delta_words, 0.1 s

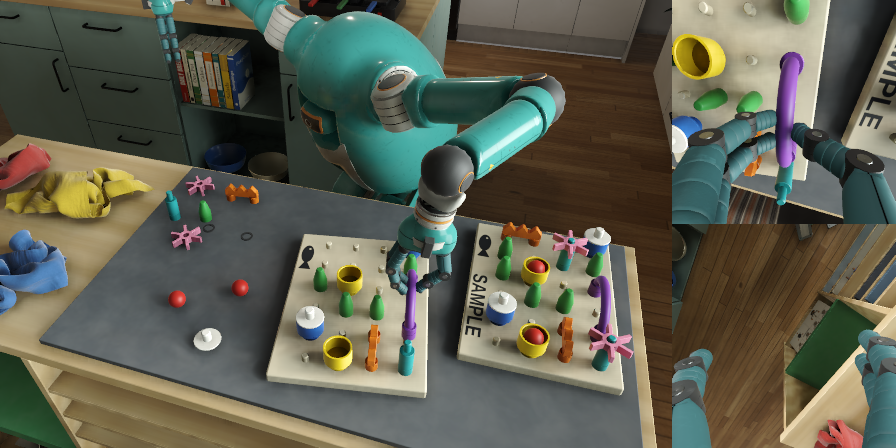R -447 603 1441, 0 100 -1, 28 -1 -96, 126, tips 0 -75 146, 12 74 147, -12 74 147. L 116 690 651, -13 99 2, 98 13 -14, 9, tips 0 14 144, 12 -13 146, -12 -13 146. Base. Camera 1661, -1 65 76, 100 2 0

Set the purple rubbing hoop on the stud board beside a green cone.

L left 1 down 2 away 1 tipaway 0 close 9t500474486i500522489m500523489
